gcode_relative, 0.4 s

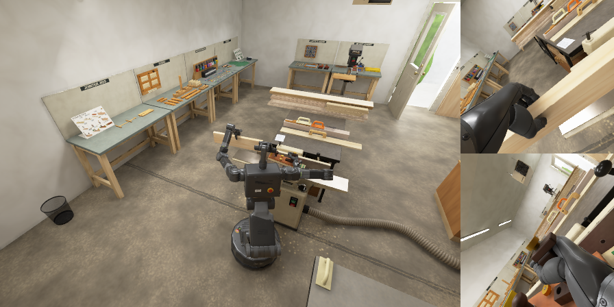R 451 -359 1009, 73 65 21, 65 -75 7, 0, tips 14 49 120, 22 49 125, 5 46 123, -13 47 122, -29 46 108. L 630 164 1100, 8 -4 -100, -87 48 -9, 23, tips 18 -29 124, 24 -67 125, 5 -67 124, -10 -66 120, -25 -66 109. Base. Camera -1254 297 2289, 80 -2 -59, -4 -100 -1

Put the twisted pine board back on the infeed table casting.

T1 G91 G1 X58.5 Y73.0 Z-1.2 A-1.8 B0.7 C-0.2 S0.0
T1 M100 (thumb) 0.9 1.9 -2.0
T1 M100 (little) -0.3 1.0 0.0
T2 G91 G1 X0.3 Y0.1 Z-0.2 A0.0 B0.0 C0.0 S7.5
T2 M100 (thumb) -0.9 0.0 0.0
